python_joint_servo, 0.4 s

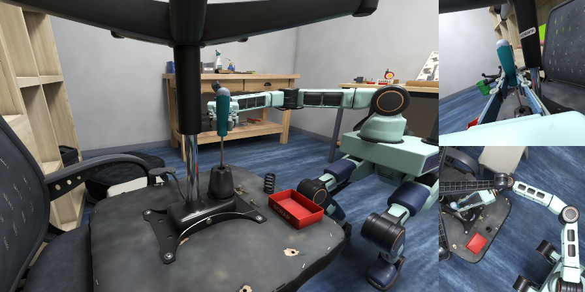R joints 64 92 89 74 0 51 87, 704 -40 771, 49 87 0, 87 -49 1, 21. Torso joints 22. Base. Camera 942 390 886, -45 -83 -33, -88 47 0
arm.servo_j([1.122, 1.607, 1.550, 1.291, -0.007, 0.891, 1.521])
arm.gripper.move(0.021)
torso.move(0.022)
base.move(0.000, 0.000, 0.000)

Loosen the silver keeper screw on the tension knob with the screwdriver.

arm.servo_j([1.166, 1.625, 1.572, 1.387, -0.046, 0.769, 1.544])
arm.gripper.move(0.000)
torso.move(0.026)
